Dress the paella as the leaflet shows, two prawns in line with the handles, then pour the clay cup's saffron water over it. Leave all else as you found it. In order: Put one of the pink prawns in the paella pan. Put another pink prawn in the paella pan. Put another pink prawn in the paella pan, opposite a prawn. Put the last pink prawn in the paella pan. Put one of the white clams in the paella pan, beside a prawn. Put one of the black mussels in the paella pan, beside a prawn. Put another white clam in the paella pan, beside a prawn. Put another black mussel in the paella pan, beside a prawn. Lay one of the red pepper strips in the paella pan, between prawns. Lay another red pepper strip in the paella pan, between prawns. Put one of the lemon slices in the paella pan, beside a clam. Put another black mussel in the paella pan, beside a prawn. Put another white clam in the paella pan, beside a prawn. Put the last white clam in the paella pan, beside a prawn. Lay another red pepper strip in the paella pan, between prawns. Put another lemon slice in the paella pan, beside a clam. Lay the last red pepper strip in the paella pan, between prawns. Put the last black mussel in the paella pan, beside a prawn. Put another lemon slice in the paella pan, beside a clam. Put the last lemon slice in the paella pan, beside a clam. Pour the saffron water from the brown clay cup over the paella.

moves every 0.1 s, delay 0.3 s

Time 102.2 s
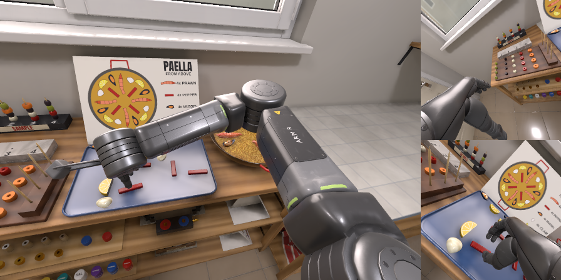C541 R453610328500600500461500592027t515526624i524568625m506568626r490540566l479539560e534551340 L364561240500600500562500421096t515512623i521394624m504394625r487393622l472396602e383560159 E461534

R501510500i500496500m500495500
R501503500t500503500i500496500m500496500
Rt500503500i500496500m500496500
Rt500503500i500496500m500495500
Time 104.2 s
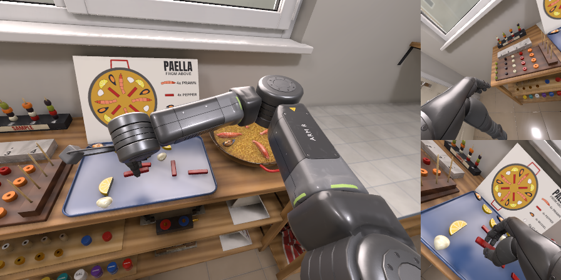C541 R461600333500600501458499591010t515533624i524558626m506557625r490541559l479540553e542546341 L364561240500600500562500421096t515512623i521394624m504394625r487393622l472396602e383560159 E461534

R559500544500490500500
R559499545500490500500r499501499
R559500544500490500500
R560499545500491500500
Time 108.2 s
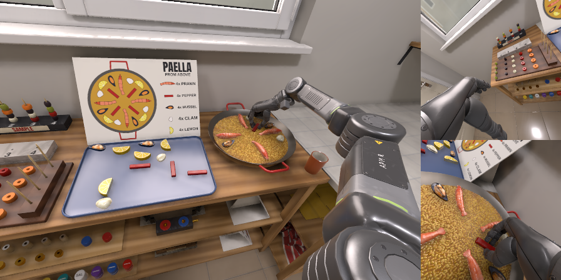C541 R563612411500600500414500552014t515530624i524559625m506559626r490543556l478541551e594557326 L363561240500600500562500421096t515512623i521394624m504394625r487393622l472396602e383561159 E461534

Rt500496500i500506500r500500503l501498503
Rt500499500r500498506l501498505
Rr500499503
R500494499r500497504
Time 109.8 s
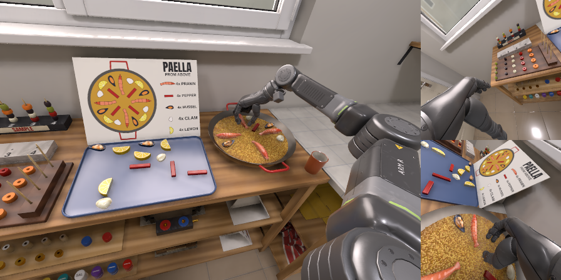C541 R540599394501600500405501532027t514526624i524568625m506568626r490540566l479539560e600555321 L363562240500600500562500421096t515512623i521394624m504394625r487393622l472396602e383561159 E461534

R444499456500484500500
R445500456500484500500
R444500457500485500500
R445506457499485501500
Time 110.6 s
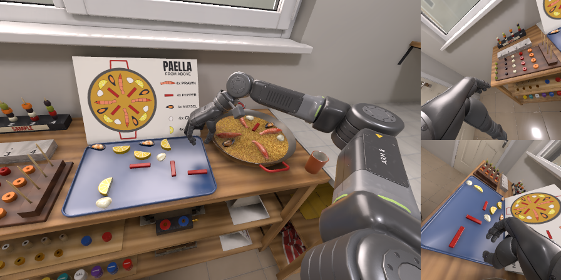C541 R497601361501600500400501492027t514526624i524568625m506568626r490540566l479539560e588553330 L364561240500600500562500421096t515512623i521394624m504394625r487393622l472396602e383561159 E461534

R478507481500493501500
R489502490
R496500495
R499499498500500500500
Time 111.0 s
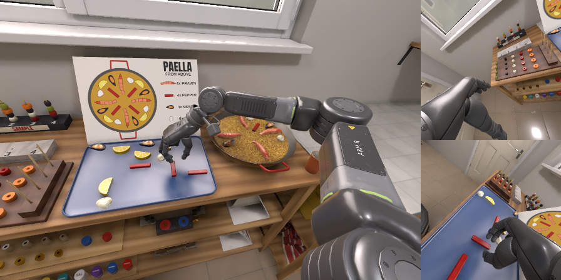C541 R482608350501600500402500478027t514526624i524568625m506568626r490540566l479539560e579553335 L364561240500600500562500421096t515512623i521394624m504394625r487393622l472396602e383561159 E461534

R501499500
hold
R501500500
R501505500500501501500
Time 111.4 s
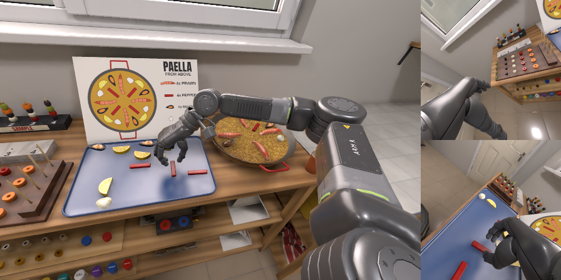C541 R481608349501600500403501477027t514526624i524568625m506568626r490540566l479539560e577553335 L364561240500600500562500421096t515512623i521394624m504394625r487393622l472396602e383561159 E461534

R501511501500502501500
R501517501
R501519501t501502500i500497500m500497500
R501515500500501500500t501505500i500495500m500494500
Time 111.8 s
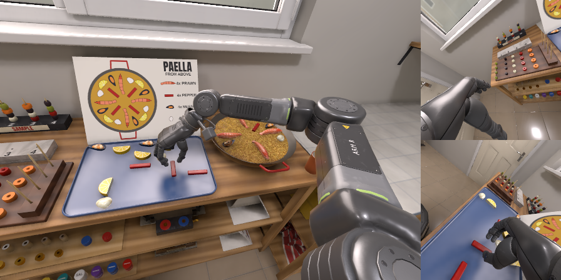C541 R481610349500600500402500478027t514526624i524568625m506568626r490540566l479539560e578554335 L364561240500600500562500421096t515512623i521394624m504394625r487393622l472396602e383561159 E461534

R501509500i500495500
R501503499t500504500i500495500m500494500
Rt500503500i500495500m500494500
Rt500503500i500495500m500494500
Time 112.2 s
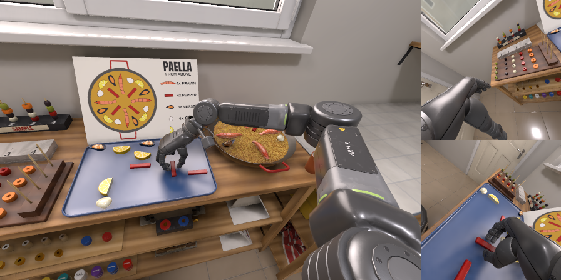C541 R481616349500600500402500480018t515530624i524563625m506563626r490540566l479539560e577556335 L364561240500600500562500421096t515512623i521394624m504394625r487393622l472396602e383561159 E461534

Rt500499500i500494500m500499499
Rt500503499i500499499m500498498
Rt500509498i499498499m500496498r500500498l500500499
Rt501514496i499497498m500494498r500500497l500500497
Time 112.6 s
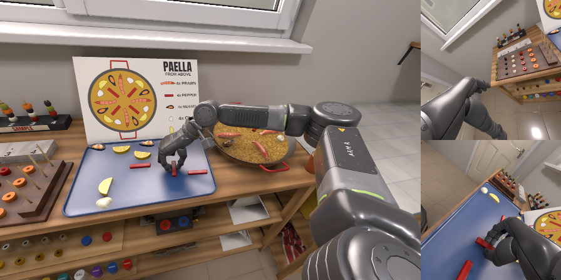C541 R481616349500600500402500480013t515531625i524558626m506558626r490540566l479539560e577556335 L364561240500600500562500421096t515512623i521394624m504394625r487393622l472396602e383561159 E461534

Rt501514496i499495498r500500497l501500497
Ri499493498m500493497r500500497
R500495499r500500497l501501497
R500487499r500500497
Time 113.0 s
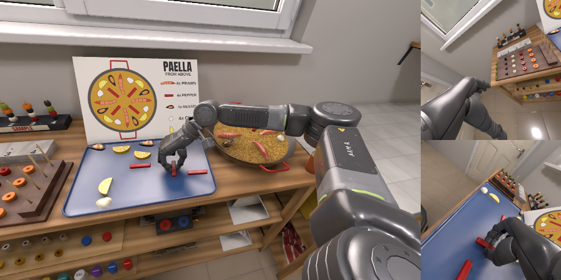C541 R481617349500600500402500480011t515533624i524559625m506558625r490540564l479539557e577556335 L364561240500600500562500421096t515512623i521394624m504394625r487393622l472396602e383561159 E461534

R503475501500501500500r500500497l500500498e505489498
R509463504500502500500m499493497r500501497l500500498
R520460509500506500500
R532465516500510500500
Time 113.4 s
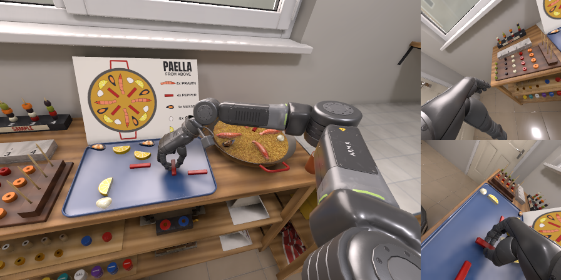C541 R481612349500600500402500480010t515533624i524558626m507558625r490540560l479540554e578555335 L364561240500600500562500421096t515512623i521394624m504394625r487393622l472396602e383561159 E461534

R547477524500516500500r500501498l500501499
R560488531500520500500
R569497535500523500500
R571500536500523500500r499501499l500501499
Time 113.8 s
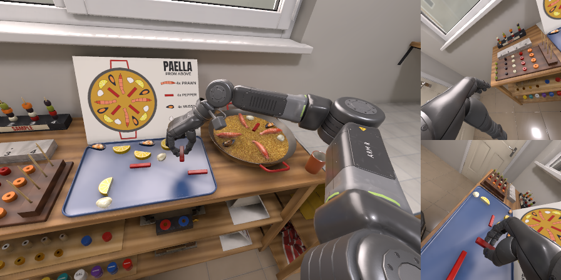C541 R492599355499600500400499492010t515533624i524558626m506558625r490541558l479540552e587552330 L364561240500600500562500421096t515512623i521394624m504394625r487393622l472396602e383560159 E461534

R571500536500523499500
R571499536500524499500
R566503534500522499500
R558510530500520500500
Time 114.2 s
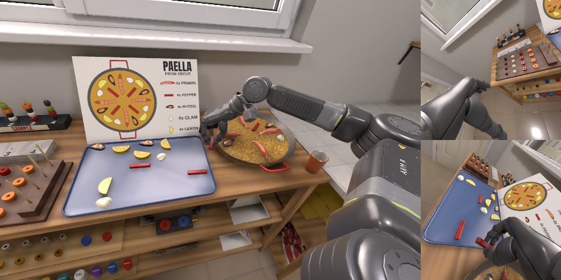C541 R518599369499600500403499523010t515533624i524558626m506558625r490542556l478542551e603555318 L364561240500600500562500421096t515512623i521394624m504394625r487393622l472396602e383561159 E461534

R544512523500515500500
R530509515500510500500
R515503508500505499500
R506500503
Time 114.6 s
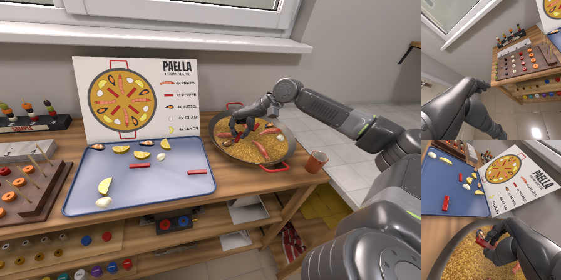C541 R541602380499600500412499548010t515533624i524558626m506558625r490542556l478542551e610556310 L364561240500600500562500421096t515512623i521394624m504394625r487393622l472396602e383561159 E461534

hold
R500499499501500500500
hold
hold
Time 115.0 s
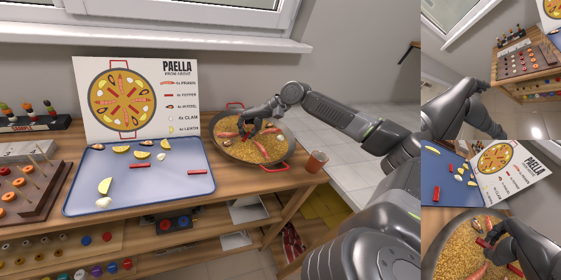C541 R545603382500600499414500552010t515533624i524558626m506558625r490542556l478542551e611556309 L364561240500600500562500421096t515512623i521394624m504394625r487393622l472396602e383561159 E461534

R499506500
R499513499
R499518499
R500517499
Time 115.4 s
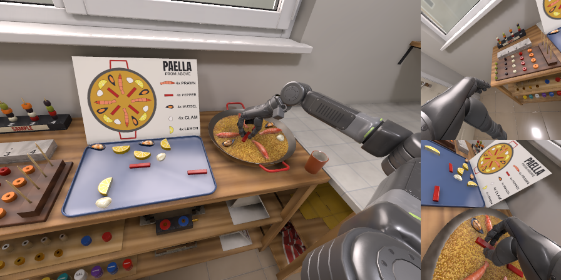C541 R545603383500600500414500552010t515533624i524558626m506558625r490542556l478542551e611556309 L364561240500600500562500421096t515512623i521394624m504394625r487393622l472396602e383561159 E461534

R500512500
R500507500t501510497i499496498m500495498
R500503499t500503499i500499499m500498499
R500501499t500499500i500501500m500501500
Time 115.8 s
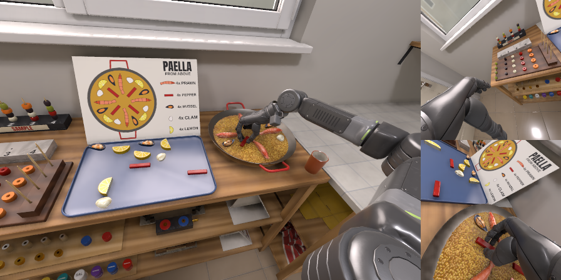C541 R545610382500600500414500552010t515533624i524558626m506558625r490542556l478542551e611556309 L364561240500600500562500421096t515512623i521394624m504394625r487393622l472396602e383561159 E461534

R500500499t500499500i500501500m500501500
Rt500499500i500502500m500502500
Rt500498500i500502500m500503500
Rt500495500i500506500m500506500r500499501l500499501
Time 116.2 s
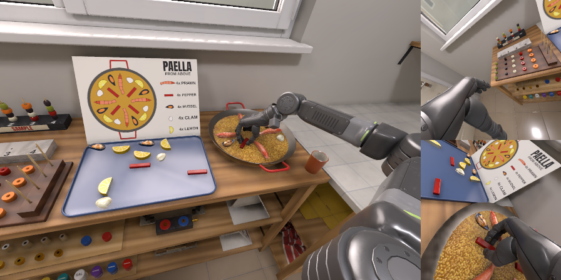C541 R545611382500600500414500552014t515531624i524560625m506560625r490542556l478542551e611556309 L364561240500600500562500421096t515512623i521394624m504394625r487393622l472396602e383561159 E461534

Rt500497500r500499504l500500503
Rl500499503
Rr500499507l501498506
R500495500
R500488500500501499500r500499504l500500503
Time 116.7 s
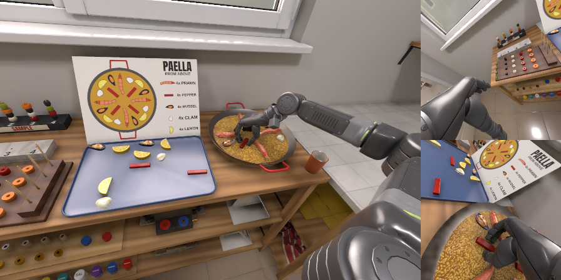C541 R545611382500600500414500552023t515527624i524565625m506565625r490541559l478541554e611556309 L364561240500600500562500421096t515512623i521394624m504394625r487393622l472396602e383561159 E461534

R498477499500500499500t500501500r500500502l500500502
R493468496
R484469492500497500500t500495500i500506500m500506500
R472478486500495500500t500491500i500509500m500509500
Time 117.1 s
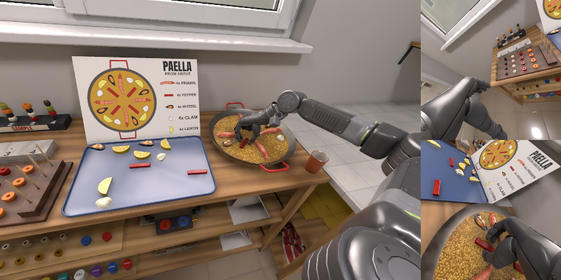C541 R545607382501600500415500552024t515527624i524566625m506565625r490540565l478539559e611556309 L364561240500600500562500421096t515512623i521394624m504394625r487393622l472396602e383561159 E461534

R459489480500493500500
R446496473500491500500t500496500
R438499469500489500500
R434500467500489500500
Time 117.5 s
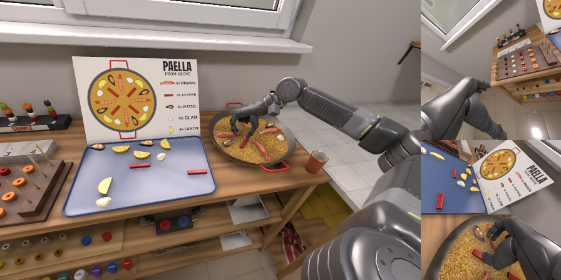C541 R536599378501600500412500547039t515520624i524574625m506573625r490540566l478539559e609556311 L364561240500600500562500421096t515512623i521394624m504394625r487393622l472396602e383561159 E461534

R433500467500489500500
R432499466500489500500e465494530
R433499467500488501500
R433499466500488501500
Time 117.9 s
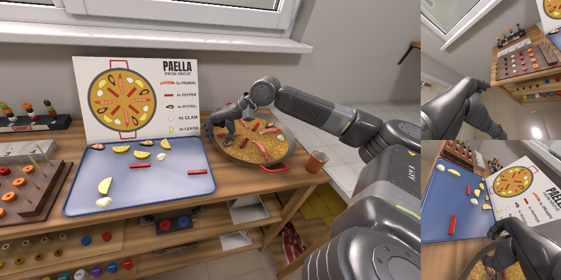C541 R511599366501600500406501534041t515519624i524575625m506574625r490540566l478539559e601555320 L364561240500600500562500421096t515512623i521394624m504394625r487393622l472396602e383561159 E461534

R434500467499488500500
R434500466500489500500e446495526
R434499467500489501500e444493522
R434501467500489501500
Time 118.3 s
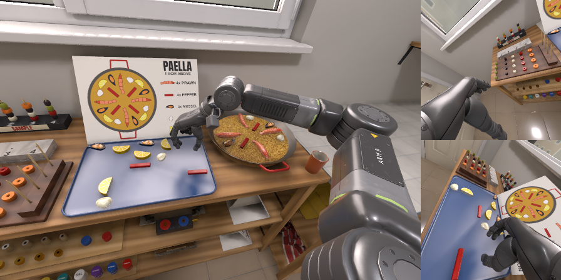C541 R485599353501600500402501519041t515519624i524575625m506574625r490540566l478539559e584553332 L364561240500600500562500421096t515512623i521394624m504394625r487393622l472396602e383560159 E461534

R435507467500488501500
R436516467500489501500
R440521469500489501500e438508505
R447519473500491500500
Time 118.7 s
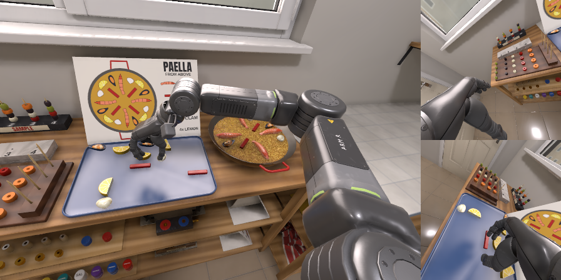C541 R459600341501600500400501504041t515519624i524575625m506574625r490540566l478539559e561552340 L364561240500600500562500421096t515512623i521394624m504394625r487393622l472396602e383561159 E461534

R460513479501493501500
R474507486500496501500
R487502493500497501500
R495499498
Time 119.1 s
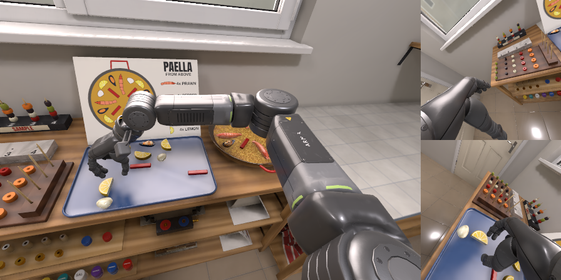C541 R438608330501600500400501491041t515519624i524575625m506574625r490540566l478539559e539555341 L364562240500600500562500421096t515512623i521394624m504394625r487393622l472396602e384561159 E461534

hold
hold
hold
hold
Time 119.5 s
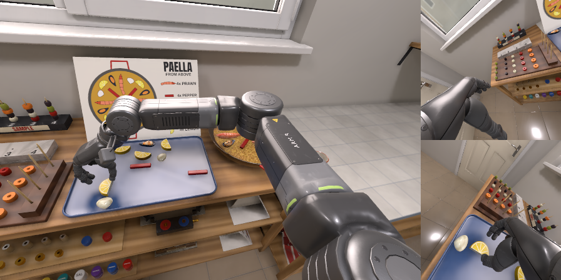C541 R434608329501600500401501488041t515519624i524575625m506574625r490540566l478539559e535556341 L364561240500600500562500421096t515512623i521394624m504394625r487393622l472396602e383560159 E461534

hold
R502499501
R503499501
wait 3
R501505497500501501500
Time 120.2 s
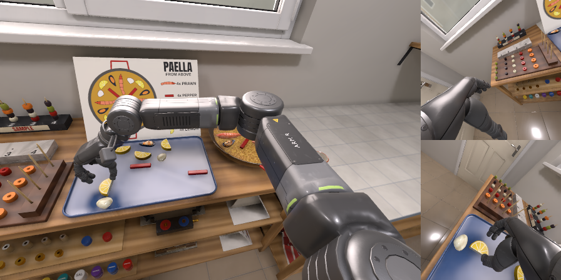C541 R435608329501600500401501489041t515519624i524575625m506574625r490540566l478539559e536556341 L364562240500600500562500421096t515512623i521394624m504394625r487393622l472396602e383561159 E461534

R501511495500502501500
R502517495
R502517498t500504500i500497500m500497500
R501514499t500506500i500495500m500495500
R501508500i500495500m500495500
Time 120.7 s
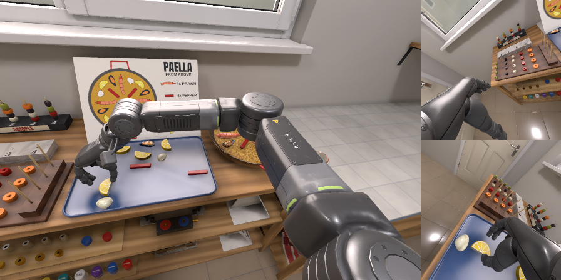C541 R435611328500600500400500490041t515519624i524575625m506574625r490540566l478539559e536558341 L364562240500600500562500421096t515512623i521394624m504394625r487393622l472396602e383561159 E461534

Rt500505500i500495500m500495500
Rt500504500i500495500m500495500
Rt500504500i500495500m500494500
Rt500499500i500495500m500499500
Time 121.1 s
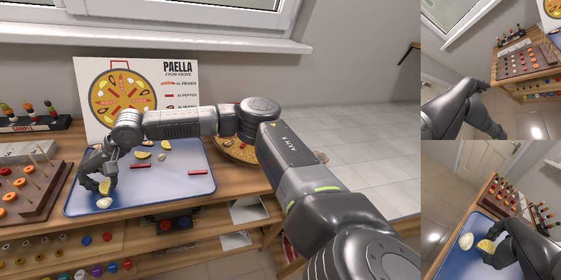C541 R435616328500600500400500490030t515525624i524570625m506569625r490540566l478539559e536560341 L364562240500600500562500421096t515512623i521394624m504394625r487393622l472396602e383561159 E461534

Rt500503499i499499500m500498499
R501500500t501509498i499498499m500497498r500500499l501500499
Rt501515497i499496499m500494498r500500497l501500497
Rt501514497i499495499
